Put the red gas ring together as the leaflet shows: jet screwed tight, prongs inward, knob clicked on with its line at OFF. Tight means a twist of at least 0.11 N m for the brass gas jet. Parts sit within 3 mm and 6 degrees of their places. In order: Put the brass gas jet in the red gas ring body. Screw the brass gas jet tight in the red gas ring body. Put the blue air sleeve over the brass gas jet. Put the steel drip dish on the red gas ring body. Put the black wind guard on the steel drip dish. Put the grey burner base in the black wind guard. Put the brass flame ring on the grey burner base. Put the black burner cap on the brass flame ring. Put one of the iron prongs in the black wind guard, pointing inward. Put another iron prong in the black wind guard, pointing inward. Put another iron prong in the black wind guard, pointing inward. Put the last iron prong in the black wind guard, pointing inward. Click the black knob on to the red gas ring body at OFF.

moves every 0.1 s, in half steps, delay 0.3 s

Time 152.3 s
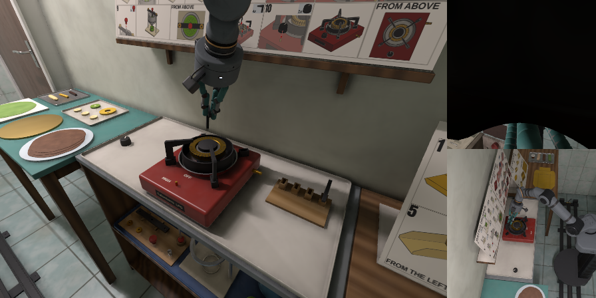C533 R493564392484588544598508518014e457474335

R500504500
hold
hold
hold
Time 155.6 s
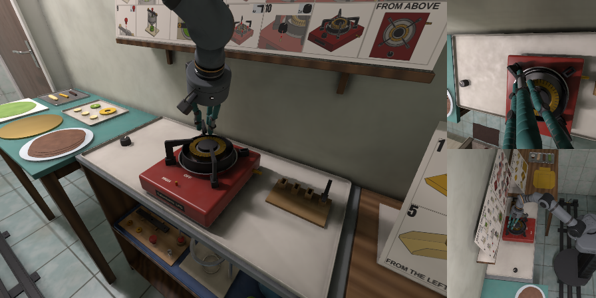C533 R492571390491590543598501519027e454474335

R590504428498528500497
R592504427498530498500
R588504428498530498500
R590504428500530498500
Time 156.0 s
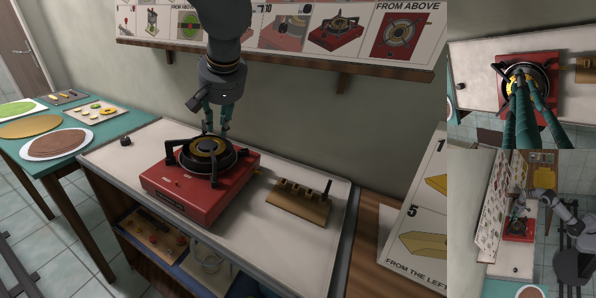C533 R506568377498590543600501503032e461473327

R590504428500528498500
R590504428502528498500
R590504428502530498500e539526461
R590506428502530498500
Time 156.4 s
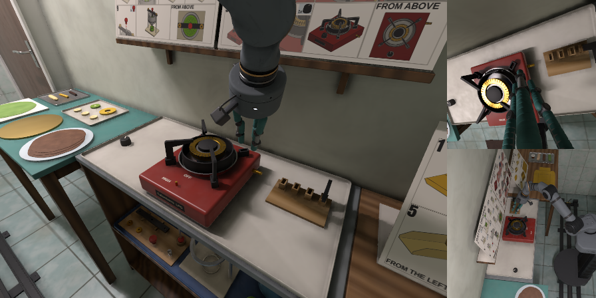C533 R526569361508591542598500481029e470476318

R587514430504528496500
R585522434504526496500
R570534445504522496500
R551540458504518496500
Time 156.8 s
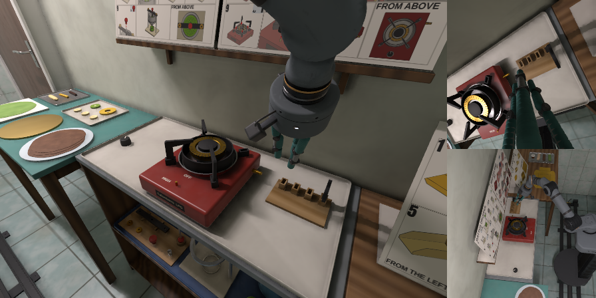C533 R546570345517590540592500460029e480482309

R532534474502512496500
R519522487
R506510496500502498500
hold
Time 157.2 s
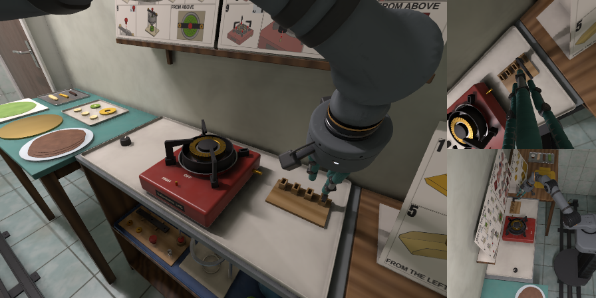C533 R560578334525588540584501446029e488490303

hold
hold
R504508506
R505516508500502500500
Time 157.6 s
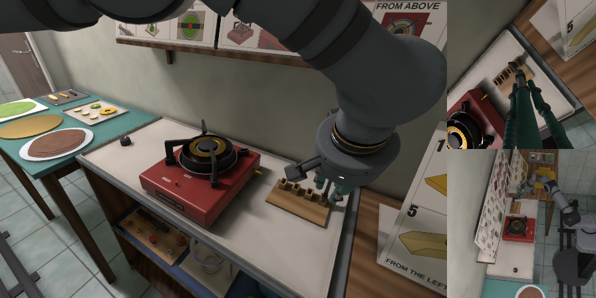C533 R562580333526588540583500445029e488491303

R509526513
R511530513
R509528513500500500500
R505520508500500500471
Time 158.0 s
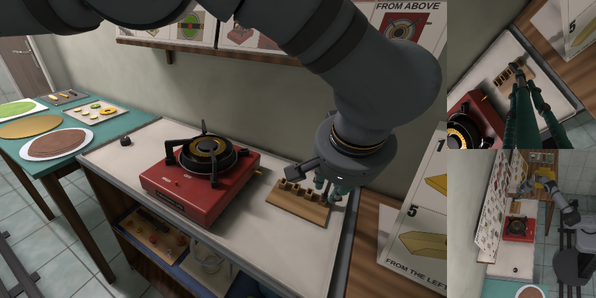C533 R563582334526588539583500444029e489494304

R502510504
hold
hold
hold
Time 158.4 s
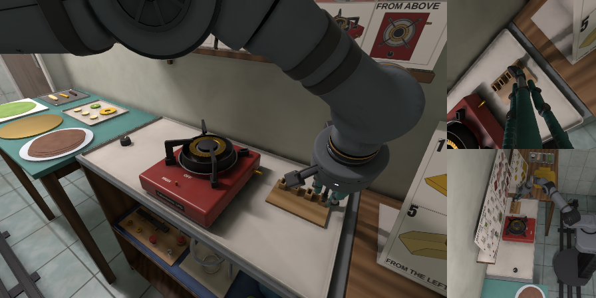C533 R564587336526588539583500444028e491498305

hold
hold
hold
R500498500
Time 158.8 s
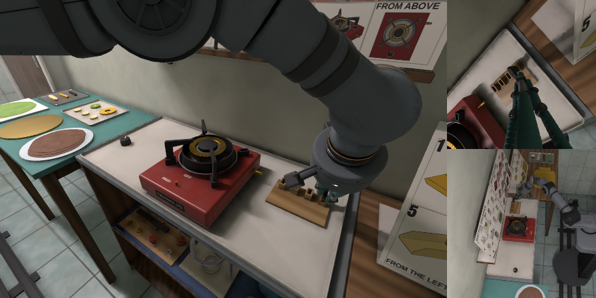C533 R564587337526588539583500444015e491498305

R500490498
R500476500
R496458502500502500500
R487444507500504502500
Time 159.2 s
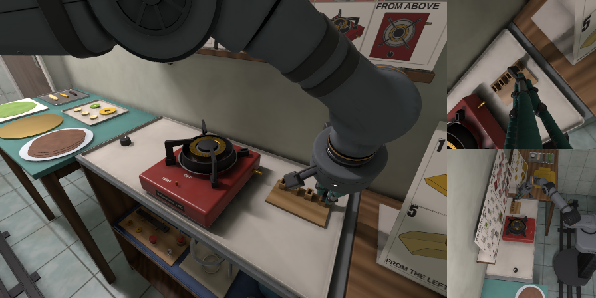C533 R564587337526588539583500444014e491498305

R466440524500514502500
R445442542500522504500
R428448557500528504500
R419454562500532504500
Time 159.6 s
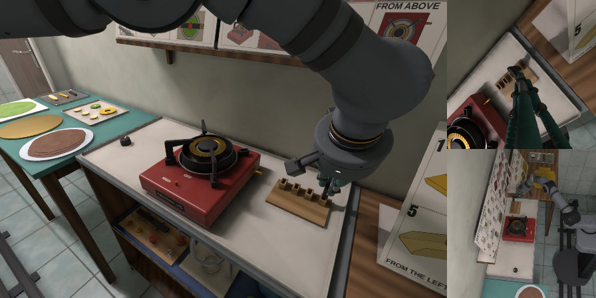C533 R562577338527588538581501441014e486488307

R415468564500534504500e410450555
R413480566500536504500e408460555
R411492568502538504500
R411498570502538502500
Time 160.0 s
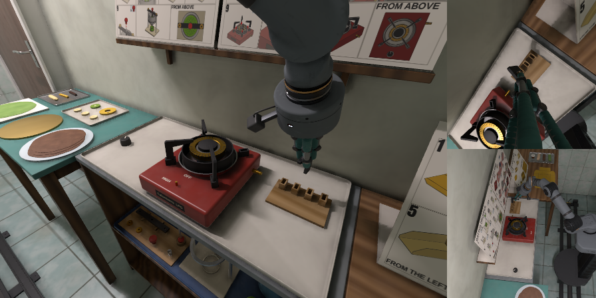C533 R546567350533589532566503425014e466475318

R411500568502536502500
R413500568504536500500
R425500559504532498500
R438500548504526498500
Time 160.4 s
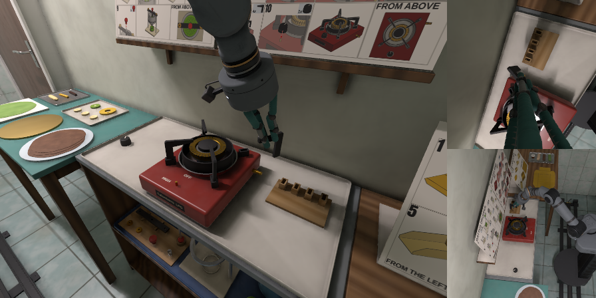C533 R527565365540589524542505409014e448469330

R462504529502516500500
R479508516502508500500
R494510506
R498508502
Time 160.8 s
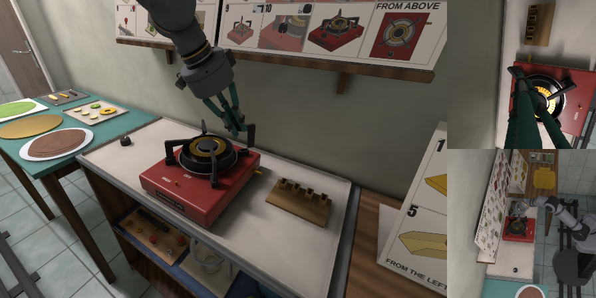C533 R511565376544588517522508403014e436469337

R498504502500500500500
hold
R500498500
hold
